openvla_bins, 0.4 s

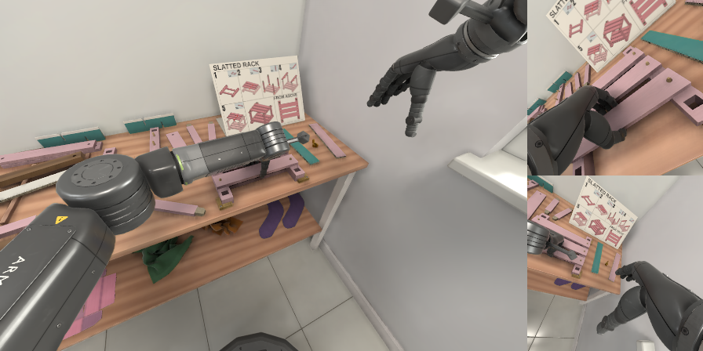R 251 -121 378, -3 70 71, -17 -70 69, 96, tips 15 -12 123, 21 106 124, 4 106 125, -13 107 122, -28 104 102. L -16 -22 647, -4 68 74, 37 69 -62, 43, tips 16 -20 124, 21 -79 126, 4 -78 125, -13 -78 121, -28 -73 109. Base. Camera 1264, 3 -71 -71

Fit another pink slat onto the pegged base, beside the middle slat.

128 127 130 128 128 128 255 128 128 128 128 128 128 128 128 128 128 128 128 128 128 128 129 119 121 133 127 130 120 126 155 136 129 110 132 128 118 129 128 123 128 128 127 128 128 128 128
